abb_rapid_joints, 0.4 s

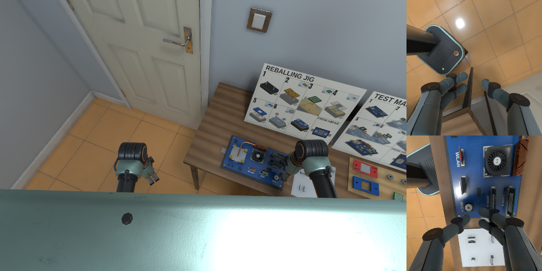R joints -14 18 100 17 -85 23, 336 -328 87, 0 0 -100, 94 -34 0, 14, tips 0 -16 145, 12 15 147, -12 15 147. L joints -18 -3 104 -4 -88 -140, 307 231 82, -3 3 -100, 77 64 -1, 24, tips 0 21 145, 12 -20 147, -12 -20 146. Torso joints 932. Base. Camera 113 1 872, 44 1 -90, 3 -100 0
T_ROB_R: MoveAbsJ [-14.2,17.7,99.7,17.3,-85.0,22.9], vmax, fine, tool0;
T_ROB_R: g_MoveTo 13.9;
T_ROB_R: Set_thumb [0.0,-15.8,145.3];
T_ROB_R: Set_index [11.5,15.4,146.5];
T_ROB_R: Set_middle [-11.5,15.1,146.6];
T_ROB_L: MoveAbsJ [-17.8,-2.6,104.1,-4.0,-88.1,-140.5], vmax, fine, tool0;
T_ROB_L: g_MoveTo 23.8;
T_ROB_L: Set_thumb [0.0,20.9,145.2];
T_ROB_L: Set_index [11.5,-19.8,146.6];
T_ROB_L: Set_middle [-11.5,-20.3,146.5];
Set_torso [931.5];
Set_base [0.0,0.0,0.0];

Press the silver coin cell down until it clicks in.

T_ROB_R: MoveAbsJ [-19.9,19.5,108.4,18.4,-87.5,26.1], vmax, fine, tool0;
T_ROB_R: g_MoveTo 44.9;
T_ROB_R: Set_thumb [0.0,-31.8,145.3];
T_ROB_R: Set_index [11.5,30.7,146.6];
T_ROB_R: Set_middle [-11.5,30.7,146.6];
T_ROB_L: MoveAbsJ [-17.9,-2.6,104.1,-4.0,-88.0,-140.5], vmax, fine, tool0;
T_ROB_L: g_MoveTo 24.0;
T_ROB_L: Set_thumb [0.0,21.0,145.2];
T_ROB_L: Set_index [11.5,-20.0,146.8];
T_ROB_L: Set_middle [-11.5,-19.9,146.6];
